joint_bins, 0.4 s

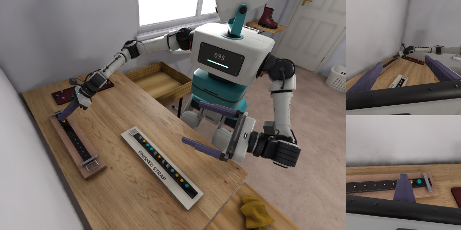R joints 52 59 -59 81 30 -50 -121, 667 -503 64, 72 -31 -63, -39 -92 0, 0. L joints 32 28 -3 102 -72 78 -28, 489 99 303, 16 -98 -7, -93 -17 33, 128. Torso joints 277. Base. Camera 862 252 692, -62 -39 -68, -60 80 8

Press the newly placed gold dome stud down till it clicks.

127 127 127 126 129 129 128 0 128 128 128 128 128 128 128 255 128 128 128 128
